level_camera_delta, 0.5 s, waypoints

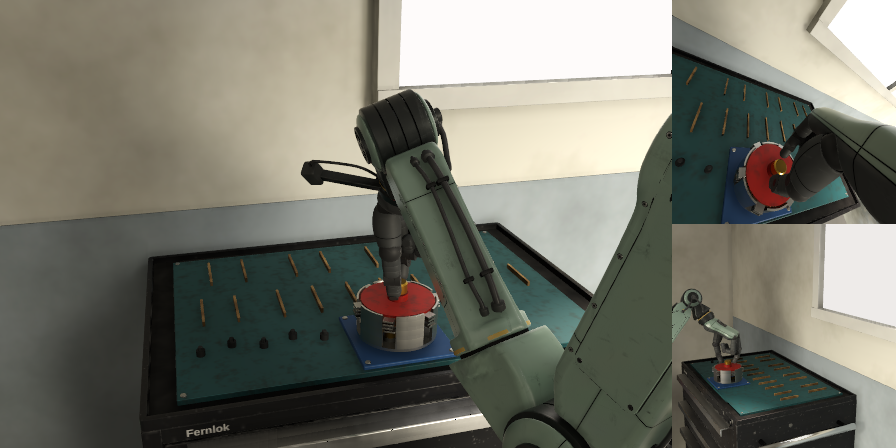R 82 383 772, 0 100 2, 31 -2 95, 19, tips 19 30 149, 20 81 150, 8 54 87, -13 48 79. Base. Camera 476, 0 37 93, 100 0 0

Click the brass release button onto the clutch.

R500486499500500500499t500500500i500500500m500499502r500500501 B500500500
